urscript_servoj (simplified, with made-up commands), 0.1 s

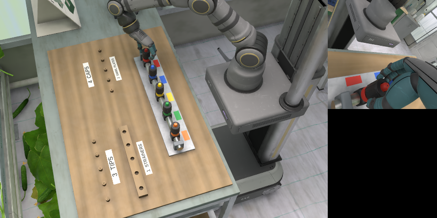R joints 32 38 -2 77 14 100 -160, 393 -185 92, 0 0 -100, -57 82 0, 36, tips 12 15 105, 20 64 106, 6 63 105. Torso joints 511. Base. Camera 626 767 1135, -17 -54 -82, -95 30 0
servoj([0.5608, 0.6603, -0.0298, 1.3403, 0.2430, 1.7514, -2.7989])
rq_move(143)
set_thumb([0.012, 0.015, 0.105])
set_index([0.020, 0.064, 0.106])
set_middle([0.006, 0.063, 0.105])
set_torso([0.511])
set_base([0.000, 0.000, 0.0000])

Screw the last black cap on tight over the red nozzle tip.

servoj([0.5542, 0.6661, -0.0250, 1.3292, 0.2214, 1.7638, -2.8250])
rq_move(142)
set_thumb([0.013, 0.014, 0.105])
